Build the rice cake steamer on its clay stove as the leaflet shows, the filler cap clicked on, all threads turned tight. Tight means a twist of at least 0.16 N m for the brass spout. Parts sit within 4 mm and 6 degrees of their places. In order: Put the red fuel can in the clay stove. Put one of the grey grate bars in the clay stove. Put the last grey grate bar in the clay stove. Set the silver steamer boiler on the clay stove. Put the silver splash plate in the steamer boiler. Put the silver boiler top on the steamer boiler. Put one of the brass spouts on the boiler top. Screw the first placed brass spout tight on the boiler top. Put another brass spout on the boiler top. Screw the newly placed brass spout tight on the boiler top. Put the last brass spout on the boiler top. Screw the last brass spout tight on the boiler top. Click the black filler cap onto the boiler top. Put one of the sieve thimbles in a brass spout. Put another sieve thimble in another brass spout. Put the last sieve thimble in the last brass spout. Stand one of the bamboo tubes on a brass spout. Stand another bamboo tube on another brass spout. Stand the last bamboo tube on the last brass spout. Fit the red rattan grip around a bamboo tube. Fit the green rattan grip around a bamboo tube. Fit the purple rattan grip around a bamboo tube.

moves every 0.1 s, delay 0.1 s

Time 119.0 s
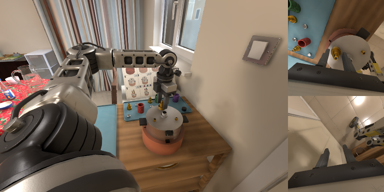C533 R595578164500600500403500524044e547530111 L522584360500600500541500409040e451527347 E555533

L500500500500443500500
L501499500500442500500
L500500500500441500500
L500500500500441500500e502497500
L500500500500441500500
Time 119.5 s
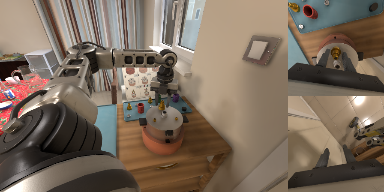C533 R595578164500600500403500524044e547530111 L522584360500600500600500495040e451526347 E555533

L501500500500442500500
L500501500500442500500
L500500500500441500500e501499500
L500500500500441500500
L500499500500441500500
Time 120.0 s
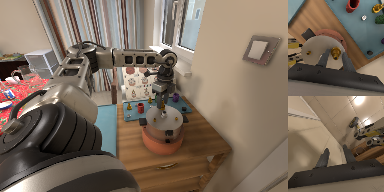C533 R595578164500600500403500524044e547530111 L522584360500600500560501580040e451525347 E555533

L500500500500441500500e499496499
L500500500500442500500
L500500500500442500500
L499500500500441501500
L500500500500441501500
